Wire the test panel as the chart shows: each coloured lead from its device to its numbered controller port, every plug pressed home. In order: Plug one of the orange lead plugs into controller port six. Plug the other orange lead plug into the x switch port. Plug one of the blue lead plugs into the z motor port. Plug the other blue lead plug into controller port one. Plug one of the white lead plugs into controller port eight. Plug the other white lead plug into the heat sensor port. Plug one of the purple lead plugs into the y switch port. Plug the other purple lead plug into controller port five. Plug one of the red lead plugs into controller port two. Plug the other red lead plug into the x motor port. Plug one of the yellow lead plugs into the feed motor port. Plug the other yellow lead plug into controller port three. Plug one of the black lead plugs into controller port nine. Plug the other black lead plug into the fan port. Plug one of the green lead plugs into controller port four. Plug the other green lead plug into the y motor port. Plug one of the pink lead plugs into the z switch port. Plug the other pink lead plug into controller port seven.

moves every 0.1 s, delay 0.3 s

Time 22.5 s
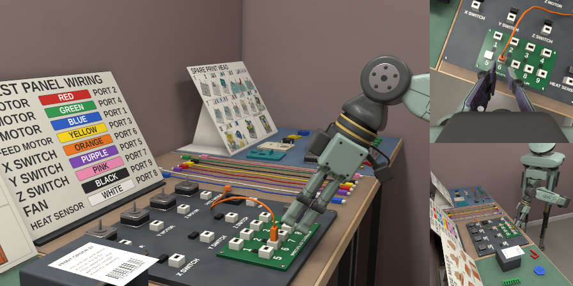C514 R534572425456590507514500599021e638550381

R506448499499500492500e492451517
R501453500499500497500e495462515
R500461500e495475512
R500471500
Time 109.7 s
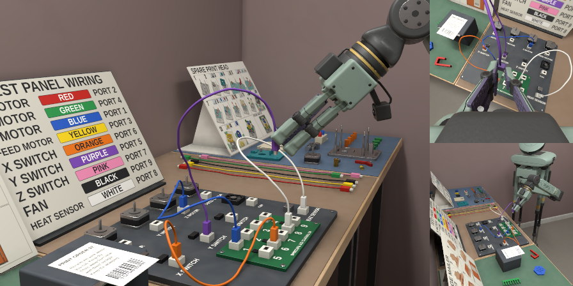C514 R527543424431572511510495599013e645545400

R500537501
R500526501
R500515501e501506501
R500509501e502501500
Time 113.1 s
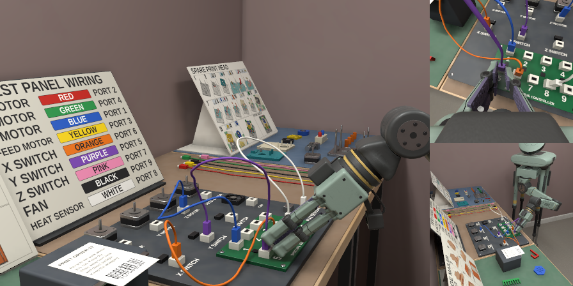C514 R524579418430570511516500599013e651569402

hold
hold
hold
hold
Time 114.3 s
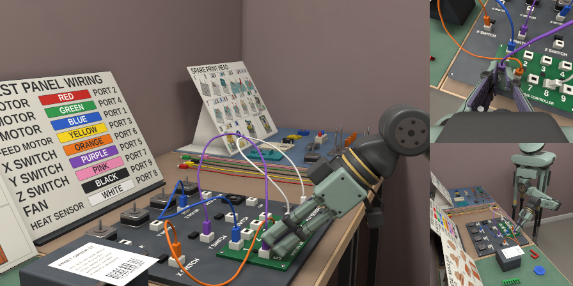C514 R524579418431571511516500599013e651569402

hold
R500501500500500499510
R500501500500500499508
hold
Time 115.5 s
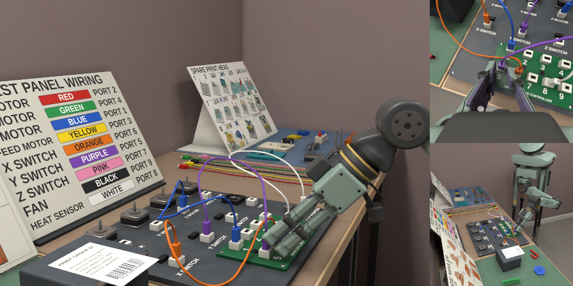C514 R525578417435576511516500599021e649564401

R517459498495501473500e462440516
R513444499496504484500e475451516
R505440506497509493500e480461516
R496444518498513497500e478467518
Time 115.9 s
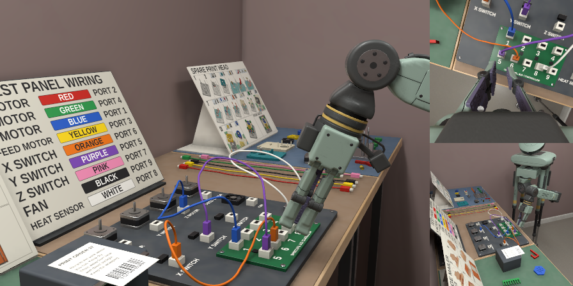C514 R532569416469595505516500599021e635541402

R487463535498516499500e474477518
R481488550498519500500e473490516
R477502559498524501500e471500515
R477507561498528502500e470504515
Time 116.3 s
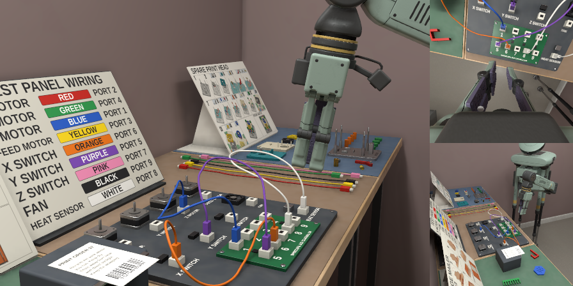C514 R534544420485599503528501596021e625522410

R478508560497530503500e471505516
R479507560497533504500e471506518
R480506555498534505500e472507518
R480506555498535506500e473507519
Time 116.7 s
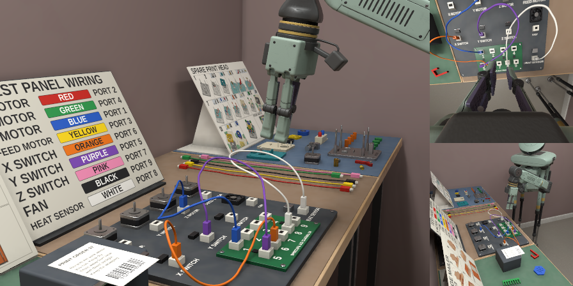C514 R525541444485599505560505580021e612520417

R481506552497534507500e476506519
R483506549497533507500e479507518
R483506547497533508500e479507519
R483505546496533509500e481506519
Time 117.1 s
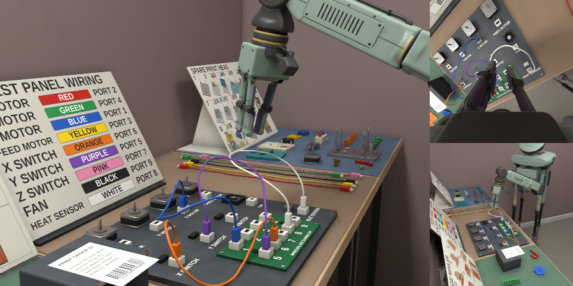C514 R516544469482598509591513539021e600523425

R483505546496534510500e481507520
R484505546496533510500e481507521
R484506546495533511500e483506521
R483506547495533512500
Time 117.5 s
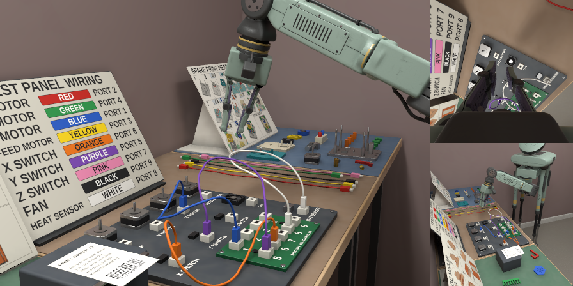C514 R508547491477596514596525489021e590525434

R483505547495532513500
R483505548495532514500
R483506548494531516500e487506522
R483507548494530517500e489505521
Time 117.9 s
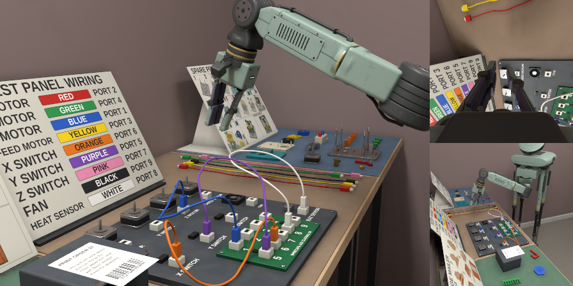C514 R501549511471593521574536443021e582528444

R482512548494529518500e489512520
R481520548495528519500e489518518
R482530541497525522500
R485538531500522526500
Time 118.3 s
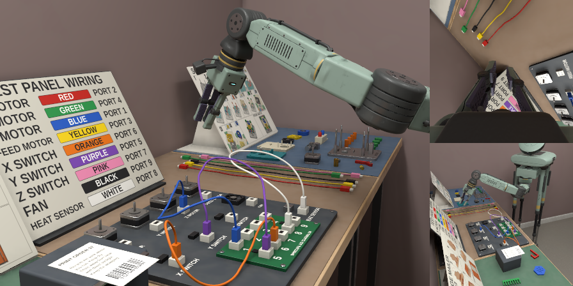C514 R494552533462588528529541413021e576532455

R490538518503516527500
R494532509505511525500
R498525504504508520500
R499519501503505514500e509525485
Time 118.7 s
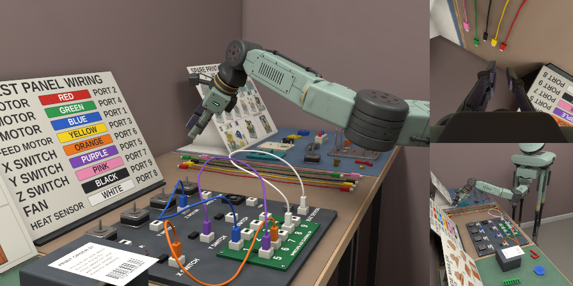C514 R486564551448575541481537409021e573543458

R499512500502503510500e506516491
R500506500502502506500e505510493
R500504500e503505496
Re501502499
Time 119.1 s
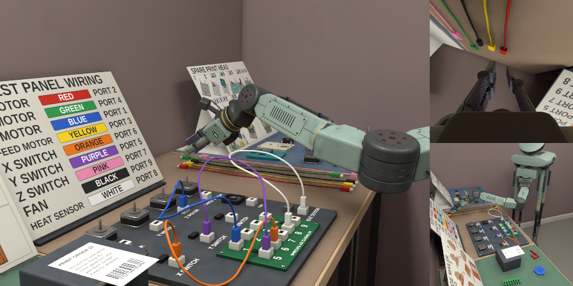C514 R485576554435555552459532415021e577559449

R500500499
hold
hold
R500500501
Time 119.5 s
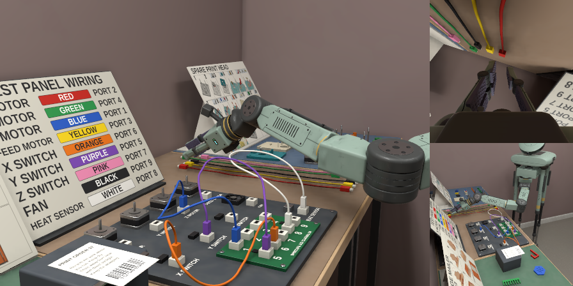C514 R484578554433550554456531416021e578561448

R499503503500499500500
R497506504
R495511507499499500500
R495515508
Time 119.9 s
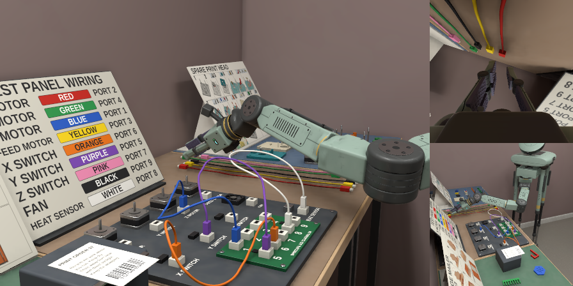C514 R484578554433550554456531416021e578561448

R497515507
R498511502
R497507501
R496505502
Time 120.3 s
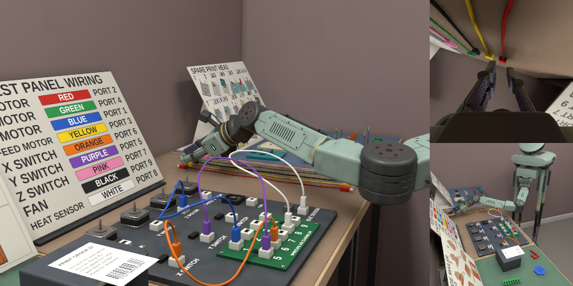C514 R483583557432551553457531415021e577563451

hold
R500501500
R501501499500500500487
hold
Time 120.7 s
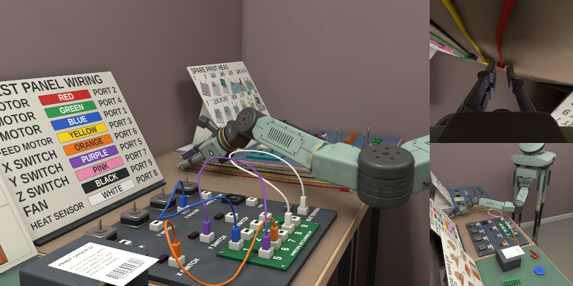C514 R481586557432551553457531415021e576565453

hold
hold
hold
hold
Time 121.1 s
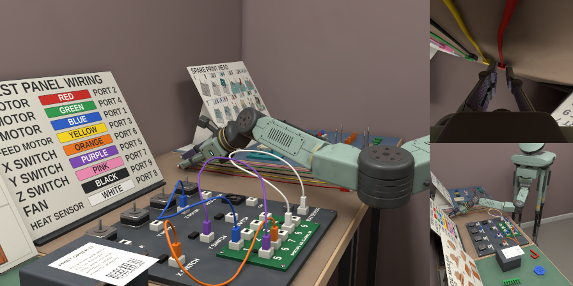C514 R482586558432551553457531415016e576565453

hold
hold
R499501499
hold
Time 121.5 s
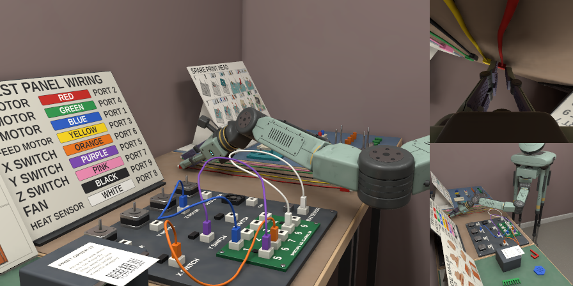C514 R482586558432551553457531415015e576566453

hold
R496492501497499497500
R494481502495499494500
R494467500493500491500
R496458493492499489500
R504451480494496486500
R512451468498492485500
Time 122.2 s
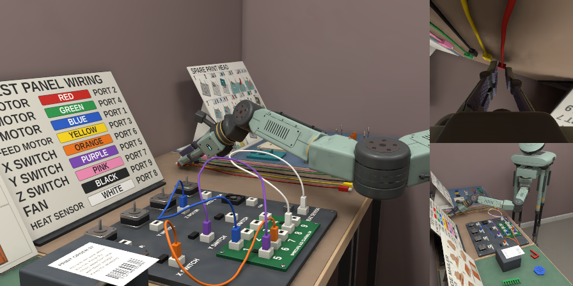C514 R480582558434556550459530414015e574560455

R515450460502486483500e507462491
R516452458505481481500e509463491
R516459457507477480500e510469491
R516467453508472480500
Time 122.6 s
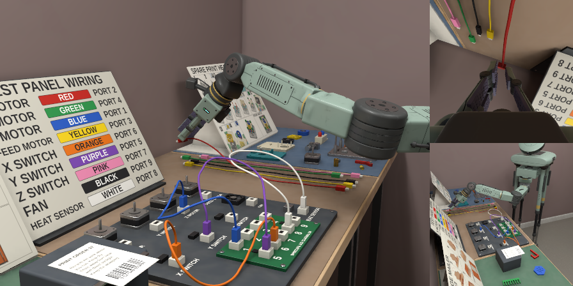C514 R482562550444571542470530409015e573543458

R515478451509470482500
R514487452509470484500
R513494453510469484500e514491479
R512499455509468486500e515492479
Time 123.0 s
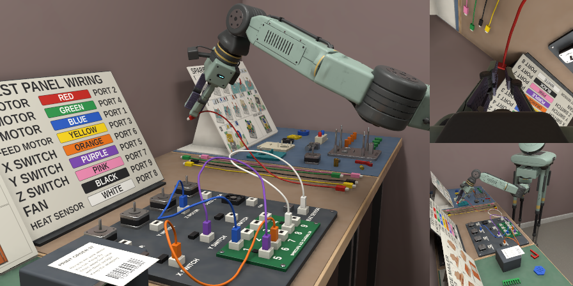C514 R489544531454583532512542410015e577529453

R512500456509468487500e514495480
R512500457509468488500e514497481
R512501458509468489500e514497481
R512501459509467490500e515497481
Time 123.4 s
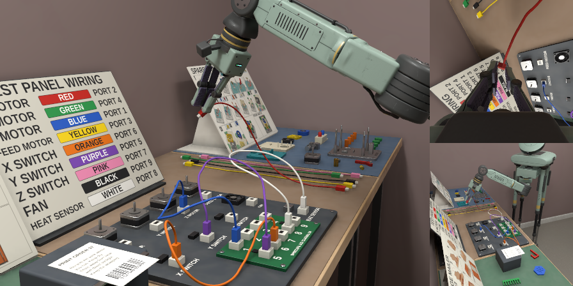C514 R495540510460588525560546434015e583525444

R512500458508467490500e517495482
R512500458508467491500
R512500459508467492500
R512500458508467493500
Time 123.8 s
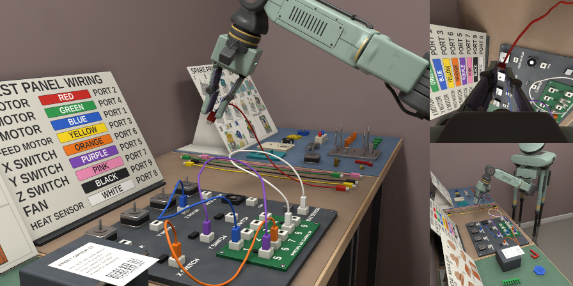C514 R500540492464591519589539478015e590524435

R513499456508466494500e520497482
R514499454508466495500e524496481
R515500453507467496500e524497482
R516502449507465497500e525500481
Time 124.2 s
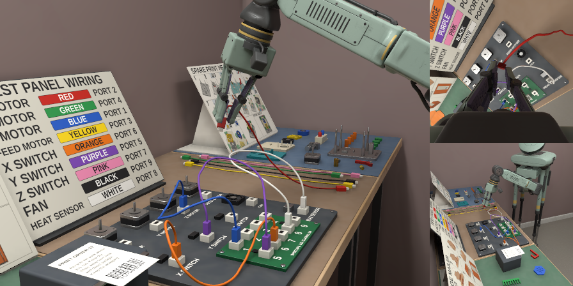C514 R506540473468594513592528529015e597523428

R516508447508466498500e528505479
R516518447509468501500e531513476
R512534461511470507500e539529471
R508546480512474513500e543543470
